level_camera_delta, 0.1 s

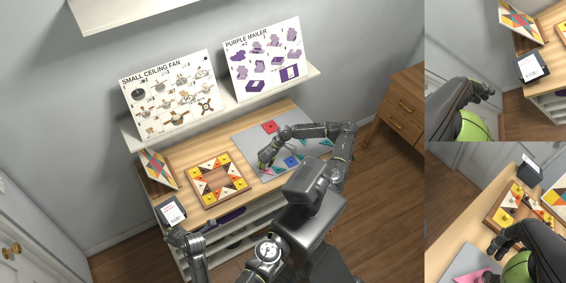R 205 1503 995, 0 100 0, -86 0 -51, 22, tips 15 28 124, 24 65 125, 6 65 125, -10 40 66, -21 39 59. L -179 1276 507, 1 100 0, 72 -1 -70, 96, tips 15 12 123, 21 -106 124, 4 -106 125, -13 -107 122, -28 -104 102. Base. Camera 2400, -4 79 62, 100 5 0

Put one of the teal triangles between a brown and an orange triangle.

R543508513500507500499t500499500i500501500m500500500r500500500l500500500 L500500500500500500500 B500500500
